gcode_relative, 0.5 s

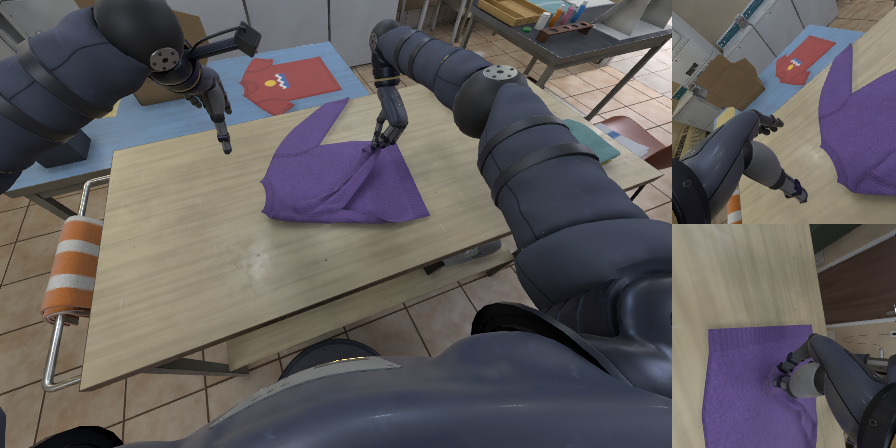R 620 -272 937, 0 42 -91, -79 -56 -26, 0, tips 15 38 125, 21 50 126, 9 52 127, -12 47 122, -28 49 109. L 569 80 1089, 0 0 -100, -100 0 0, 96, tips 15 12 123, 21 -106 124, 4 -106 125, -13 -107 122, -28 -104 102. Base. Head -15 58. Camera 117 -18 1397, 51 -14 -85, -26 -97 0

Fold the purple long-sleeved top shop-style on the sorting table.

T1 G91 G1 X5.7 Y-0.7 Z-13.6 A-1.7 B-1.0 C1.9 S0.0
